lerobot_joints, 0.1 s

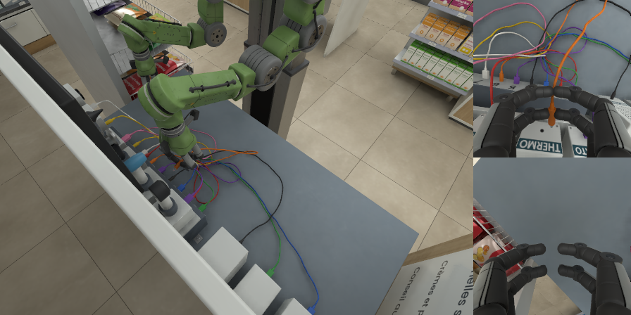R joints 9 -9 0 125 113 156 44, 350 -242 71, 0 0 -100, 50 86 0, 15, tips 19 -16 130, 18 16 130, -18 16 131, -18 -16 131. L joints 0 -17 79 51 117 151 41, 491 202 188, -1 1 -100, -25 97 1, 0, tips 19 8 130, 18 -6 130, -18 -10 129, -18 10 129. Torso joints 834. Base. Camera 633 580 821, -35 -38 -85, -74 67 1
{"right_j1.pos": 9.2, "right_j2.pos": -9.3, "right_j3.pos": 0.0, "right_j4.pos": 125.2, "right_j5.pos": 112.8, "right_j6.pos": 156.1, "right_j7.pos": 44.0, "right_grip.pos": 12, "right_thumb_x.pos": 18.6, "right_thumb_y.pos": -15.9, "right_thumb_z.pos": 130.4, "right_index_x.pos": 18.4, "right_index_y.pos": 15.5, "right_index_z.pos": 130.3, "right_middle_x.pos": -18.4, "right_middle_y.pos": 15.8, "right_middle_z.pos": 130.8, "right_ring_x.pos": -18.4, "right_ring_y.pos": -15.5, "right_ring_z.pos": 130.8, "left_j1.pos": 0.5, "left_j2.pos": -16.9, "left_j3.pos": 78.8, "left_j4.pos": 51.4, "left_j5.pos": 117.2, "left_j6.pos": 150.6, "left_j7.pos": 41.5, "left_grip.pos": 0, "left_thumb_x.pos": 18.7, "left_thumb_y.pos": 7.7, "left_thumb_z.pos": 130.2, "left_index_x.pos": 18.4, "left_index_y.pos": -5.7, "left_index_z.pos": 130.2, "left_middle_x.pos": -18.4, "left_middle_y.pos": -10.3, "left_middle_z.pos": 129.0, "left_ring_x.pos": -18.4, "left_ring_y.pos": 10.5, "left_ring_z.pos": 129.0, "t1.pos": 833.9, "forward.pos": 0.0, "left.pos": 0.0, "turn_left.pos": 0.0}

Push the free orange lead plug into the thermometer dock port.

{"right_j1.pos": 9.2, "right_j2.pos": -9.4, "right_j3.pos": 0.0, "right_j4.pos": 125.3, "right_j5.pos": 112.8, "right_j6.pos": 156.1, "right_j7.pos": 43.9, "right_grip.pos": 12, "right_thumb_x.pos": 18.6, "right_thumb_y.pos": -15.8, "right_thumb_z.pos": 130.4, "right_index_x.pos": 18.4, "right_index_y.pos": 15.4, "right_index_z.pos": 130.4, "right_middle_x.pos": -18.4, "right_middle_y.pos": 16.0, "right_middle_z.pos": 131.0, "right_ring_x.pos": -18.4, "right_ring_y.pos": -16.1, "right_ring_z.pos": 130.7, "left_j1.pos": 0.2, "left_j2.pos": -11.7, "left_j3.pos": 72.4, "left_j4.pos": 50.9, "left_j5.pos": 122.0, "left_j6.pos": 145.2, "left_j7.pos": 39.3, "left_grip.pos": 0, "left_thumb_x.pos": 18.6, "left_thumb_y.pos": -11.0, "left_thumb_z.pos": 115.2, "left_index_x.pos": 18.4, "left_index_y.pos": 22.0, "left_index_z.pos": 106.3, "left_middle_x.pos": -18.4, "left_middle_y.pos": 15.9, "left_middle_z.pos": 108.6, "left_ring_x.pos": -18.4, "left_ring_y.pos": -15.8, "left_ring_z.pos": 108.6, "t1.pos": 833.9, "forward.pos": -0.1, "left.pos": 0.0, "turn_left.pos": 0.0}
